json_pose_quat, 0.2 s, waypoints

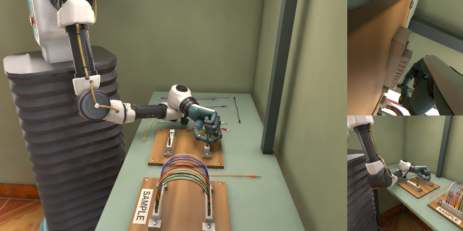R 288 -517 42, -54 -77 -33, 82 -57 1, 0, tips 17 37 106, 19 51 109, 7 45 63, -10 43 56, -22 42 51. Base. Camera -186 -1141 513, 44 78 -44, 87 -49 -1
{"arm": {"position": [0.288, -0.517, 0.042], "rotation": [0.269, 0.725, 0.377, -0.510], "gripper": 0.000, "thumb": [0.017, 0.037, 0.106], "index": [0.019, 0.051, 0.109], "middle": [0.007, 0.045, 0.063], "ring": [-0.010, 0.043, 0.056], "little": [-0.022, 0.042, 0.051]}, "base": [0.000, 0.000, 0.000]}

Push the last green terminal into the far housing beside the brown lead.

{"arm": {"position": [0.288, -0.516, 0.037], "rotation": [0.267, 0.726, 0.377, -0.509], "gripper": 0.001, "thumb": [0.020, 0.059, 0.092], "index": [0.026, 0.028, 0.085], "little": [-0.022, 0.042, 0.050]}}
